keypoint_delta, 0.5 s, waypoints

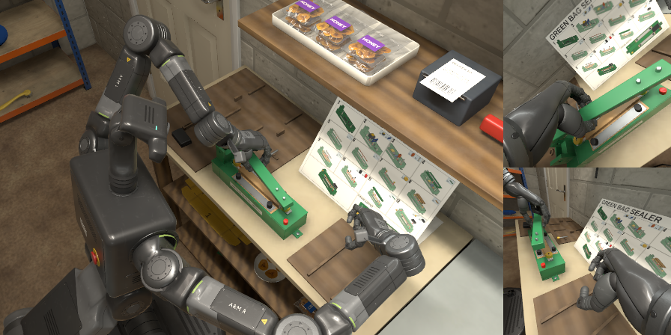R 241 1057 656, -47 85 24, 17 -18 97, 21, tips 16 22 106, 17 72 108, 6 43 74, -10 40 66, -22 39 59. L 11 1050 875, 8 100 0, -85 7 -52, 25, tips 16 -25 124, 24 -65 126, 7 -66 125, -10 -43 56, -22 -42 51. Base. Camera 2000, 0 77 63, 100 0 0

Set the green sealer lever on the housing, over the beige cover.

R500500500500498505499500496t500500500i499500500m500501499r500500500l500500500 L499515498516499508484501501t503471490i498516495m499512495r500501500l500500500 B500500500
